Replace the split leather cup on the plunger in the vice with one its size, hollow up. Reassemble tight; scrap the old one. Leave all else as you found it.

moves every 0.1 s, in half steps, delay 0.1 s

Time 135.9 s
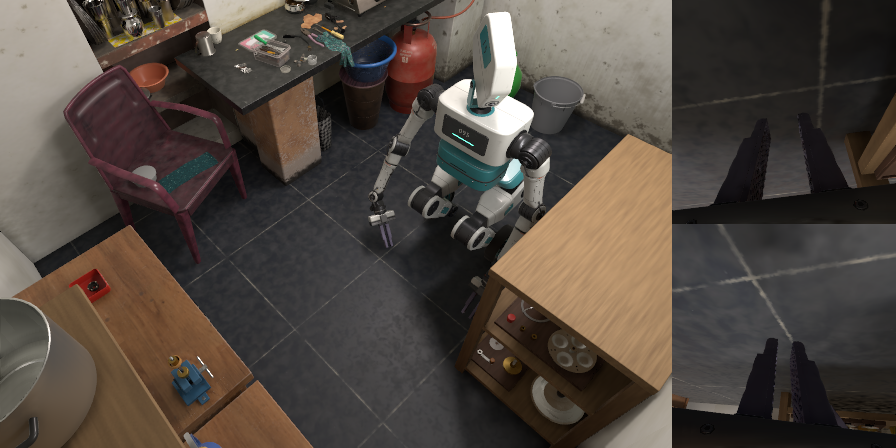C552 R545990593522570432595500531014e558875655 L627996496454578459567500426030e685878554

hold
hold
hold
R500496500e500496500 L502496499e502494499
R500488500e500488500 L502488499e502488499
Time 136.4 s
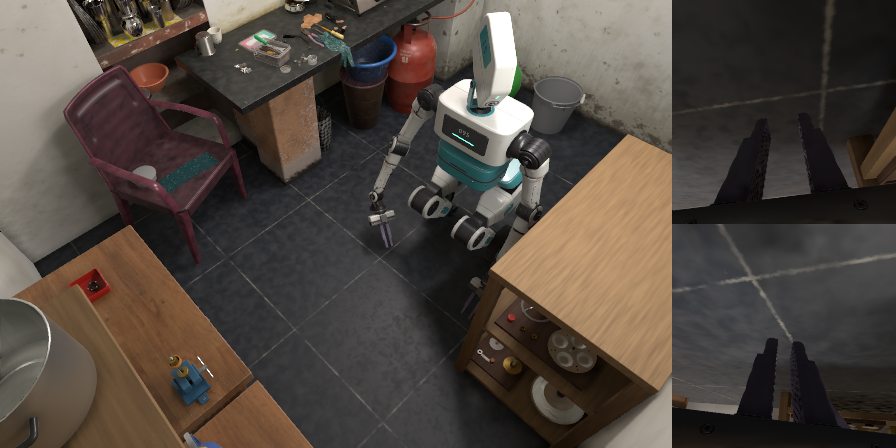C552 R545990593522570432595500531014e558875655 L627997497454579459567500426030e681879554

R500480500e500480500 L502480499e499480498
R500472500e501472497 L500474500e499472498
R500466500e501464497 L500466500e497464499
R500458500e500460504 L500458500e503460501
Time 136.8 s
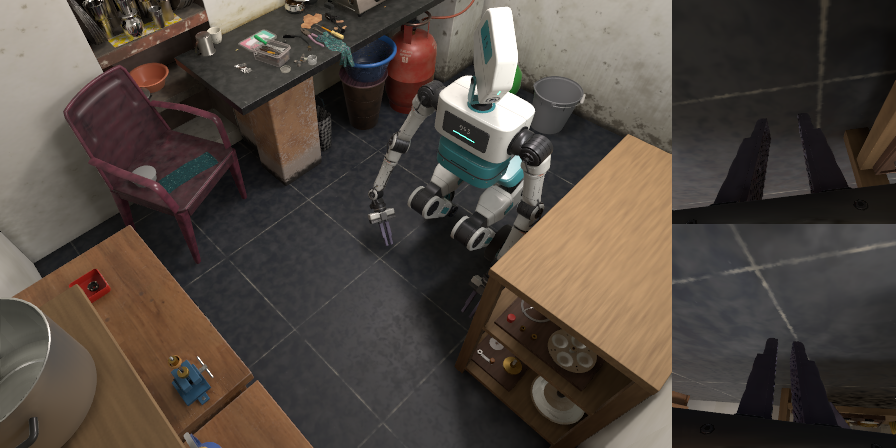C552 R545984593522570432595500531014e558870655 L627992496454579459567500426030e682874554

R500452500e499456517 L500452500e510456501
R501446502e497452530 L500448500e519454500
R502452499e498456515 L500454500e510456501
R500460500e500460500 L501460502e500460500
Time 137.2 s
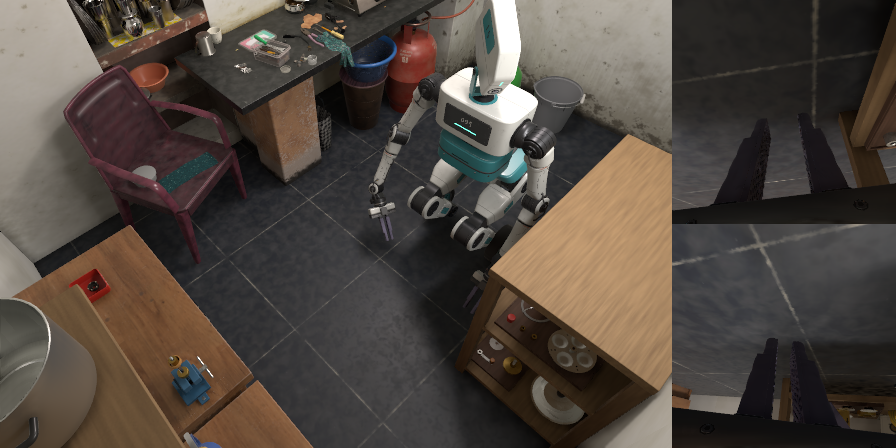C552 R545974593522570432595500531014e558861659 L627981496454579459567500426030e684865554

R502462499e501462495 L500460500e497460499
R500460500e501460497 L500460500e498460501
R500458500e499460503 L499458498e500460500
R500460500e500460500 L497460499e497460499
